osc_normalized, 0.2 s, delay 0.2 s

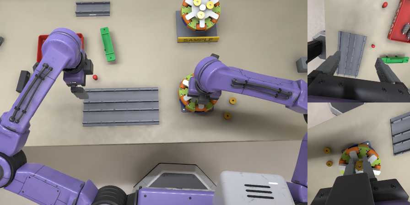R 421 -8 96, 0 0 -100, 9 100 0, 24. L 437 362 177, 0 0 -100, 100 8 0, 94. Base. Camera 142 132 963, 29 1 -96, 5 -100 0

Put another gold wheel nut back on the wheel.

[0.015, 0.010, 0.003, -0.011, 0.001, -0.480, 0.56, 0.000, 0.000, 0.000, 0.000, 0.000, 0.000, -1.00, 0.000, 0.000, 0.000]
